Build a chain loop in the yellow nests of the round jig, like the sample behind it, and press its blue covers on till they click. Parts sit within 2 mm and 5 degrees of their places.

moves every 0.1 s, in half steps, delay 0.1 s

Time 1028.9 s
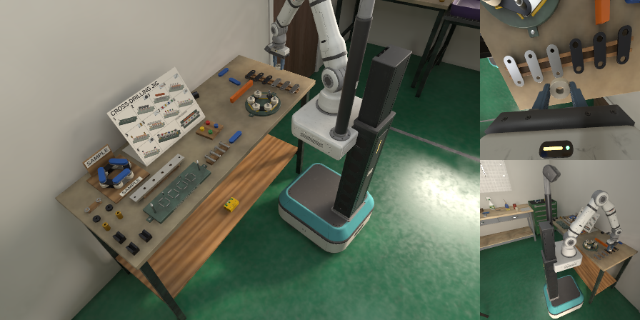C548 R531761647500600500427500568038e563629600

R462504401
R460504400
R461506403
R464504409
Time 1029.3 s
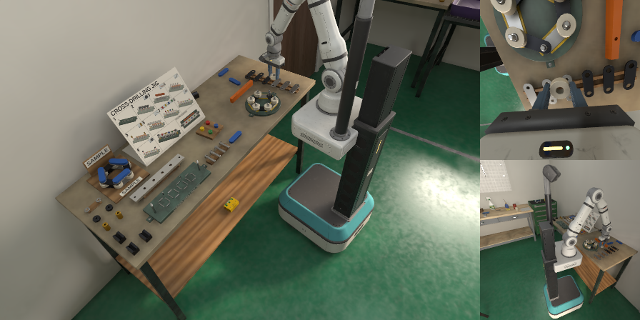C548 R522762624500600500427500568038e560626590

R468504420
R477502442
R486502464
R494504486
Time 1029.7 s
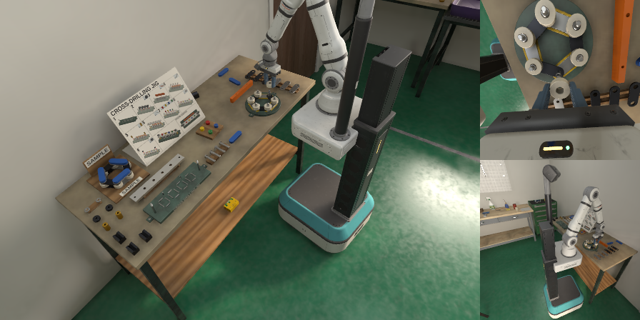C548 R518763614500600500427500568038e558625584

R497508496
hold
R500502500
hold
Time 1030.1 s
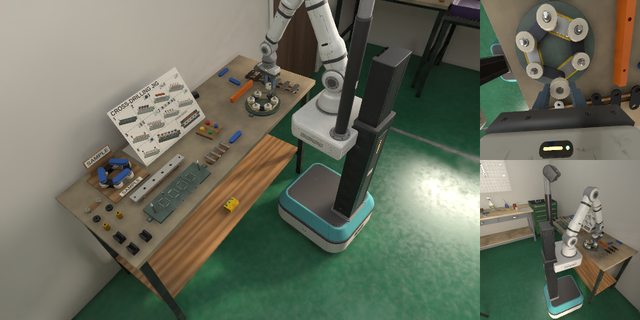C548 R518764613499600500427500569038e557625585

hold
hold
R499514497
R497530496
R497536496
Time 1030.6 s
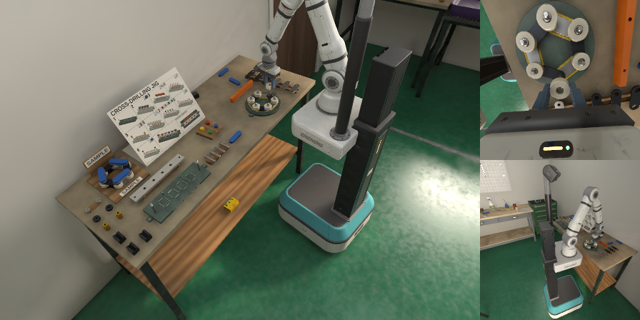C548 R518766613500600500427500568038e554627586

R500530500
R502522501
R500516500
R498518499
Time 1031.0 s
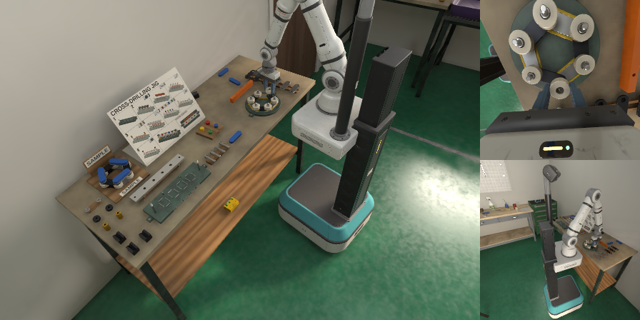C548 R517772613500600500427500569038e550630589

R501524498
R500526500
R500522500
hold
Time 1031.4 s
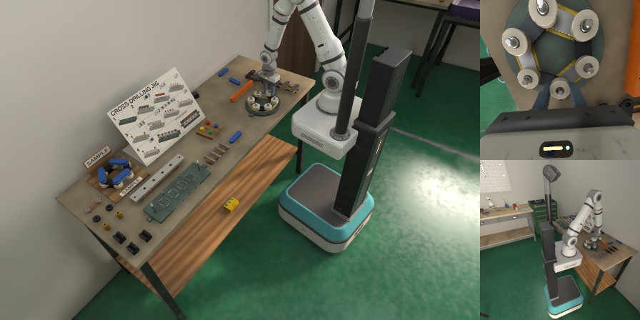C548 R517776613500600500427500569038e547632592

hold
hold
R500500500500500500511
hold
hold
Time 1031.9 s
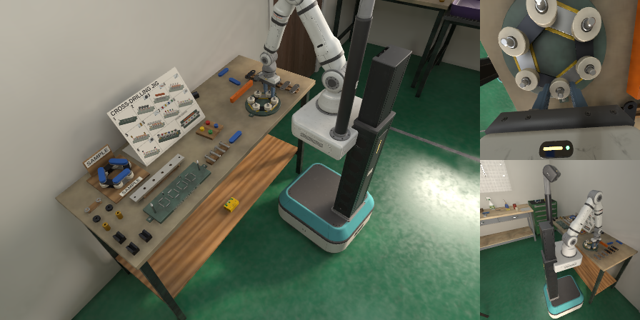C548 R517777613500600500427500569039e546633592

hold
hold
hold
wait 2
R500470500
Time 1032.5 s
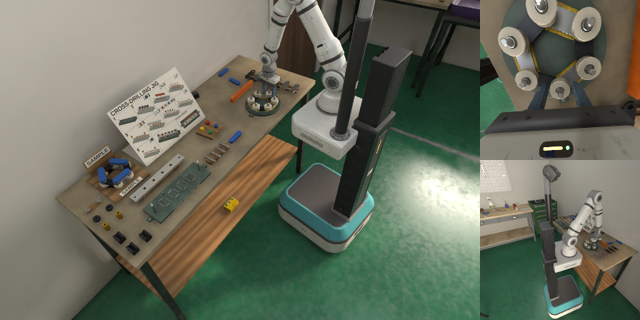C548 R517777613500600500427500569049e546633592

R500442504500498500495
R501432530500496500500
R500446558500494500500
R497472588500490500500
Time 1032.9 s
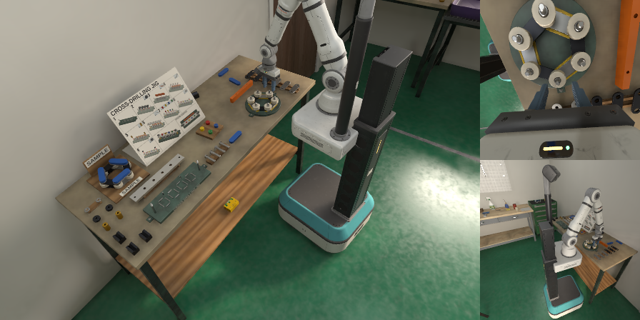C548 R517765621499600500425499566044e555627588

R497492601500488500500
R498504608500488500500
R498508608501488498500
R499516598501488498500
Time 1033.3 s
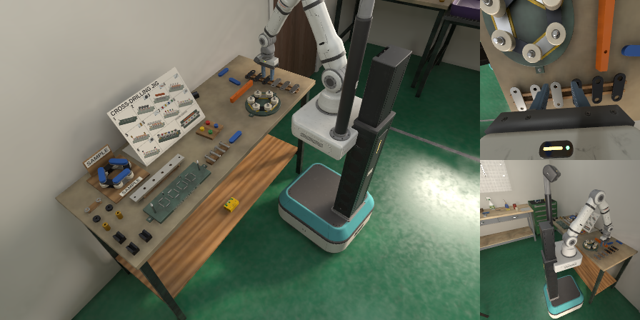C548 R517765640499600499420500560044e555632599

R498524581503492499500
R498526555502496501500
R498522530
R499516511
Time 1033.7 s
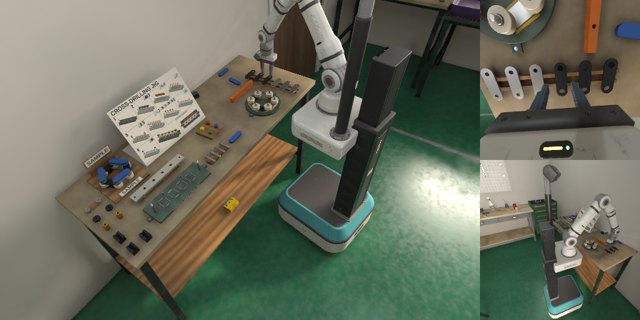C548 R516770652500600500418500557044e552638608

R501510503
R500506500
hold
hold
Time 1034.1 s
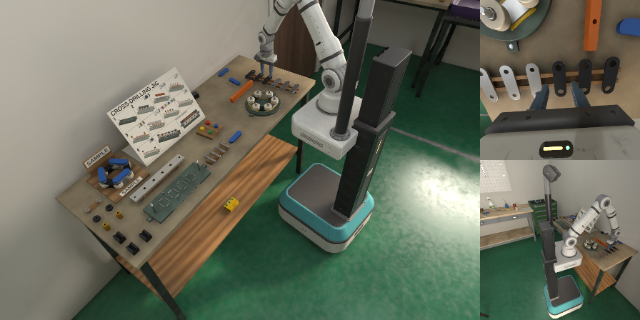C548 R516772653499600500418500557044e552639609

hold
R500516500
R500532500500502500500
R500538500
R500532500500502500500
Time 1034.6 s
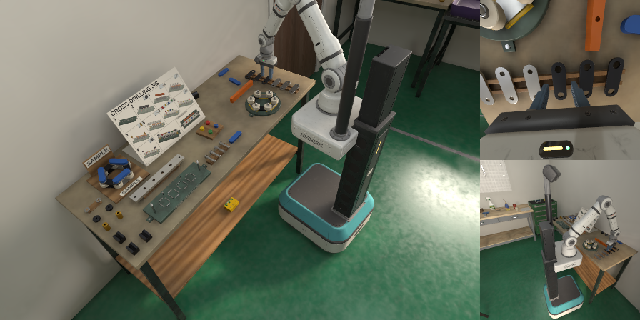C548 R516777653500600500418500557044e550642612

R503522499
R503516499
R500508500
hold
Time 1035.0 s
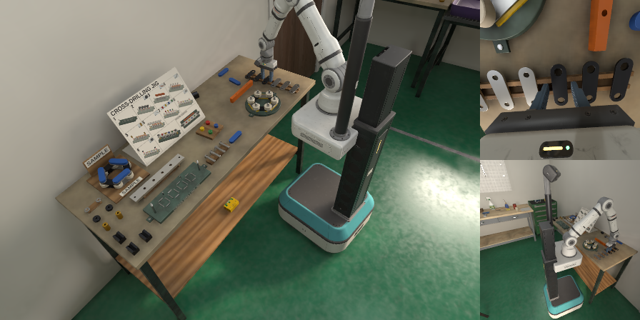C548 R516781653500600500418500558044e548644613

R500500500500500500476
hold
hold
hold
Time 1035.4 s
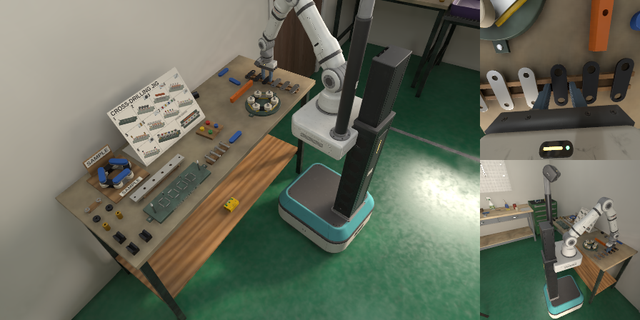C548 R517781653500600500418500558030e548644613

hold
hold
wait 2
R500468500
R499434497500502500500
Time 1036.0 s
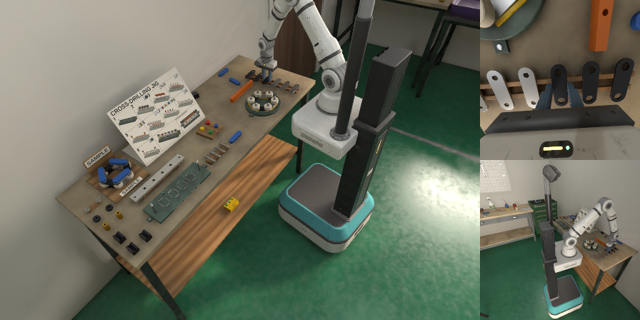C548 R516779653500600500418500558029e549643613

R498410481500508500500
R494410462500516500500
R491438442500528500500
R488474425500536500500
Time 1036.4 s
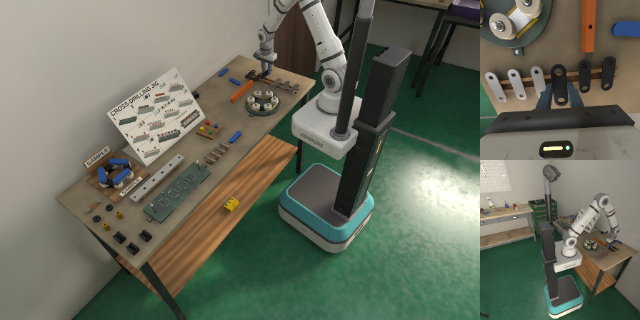C548 R516763648499600500423499564029e555632601

R488498416498538499500
R486502415497538501500
R488502416499540502500
R488502416500540500500
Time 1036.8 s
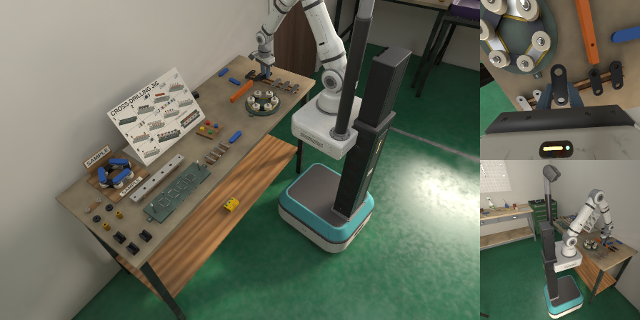C548 R513762631500600500444500583029e555629592

R486502415498540499500
R486502415497540501500
R488502416499540502500
R488504416500540500500
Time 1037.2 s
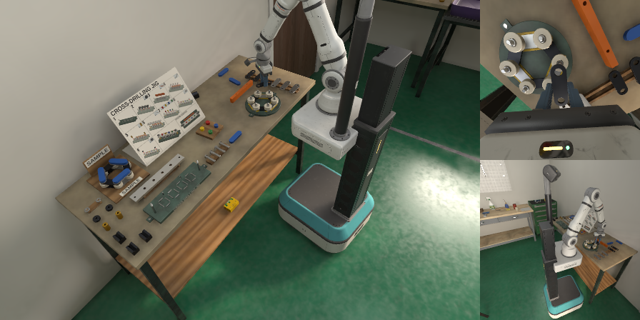C548 R510763613499600500469500595029e553626583

R485504417498540499500
R487502418497538501500
R489502423499536502500
R490502430500532500500
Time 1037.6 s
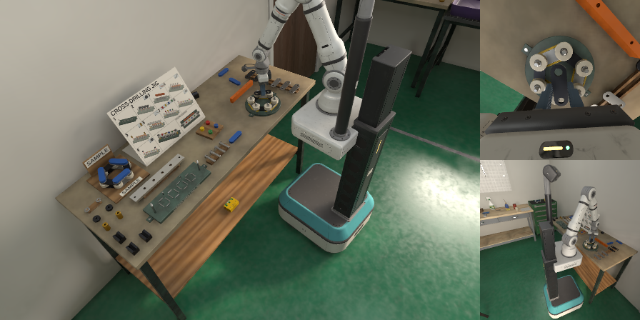C548 R508764594499600500500500600029e552625576

R492502449498524499500
R495500469497516501500
R498504486
R498506495
